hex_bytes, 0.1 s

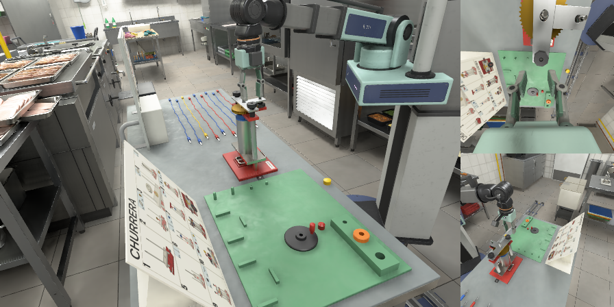R 40 266 834, 0 100 1, 92 0 40, 39. Base. Camera 568, -5 49 87, 100 9 0

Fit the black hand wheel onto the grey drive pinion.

6F279785E7FD80169796B800800800
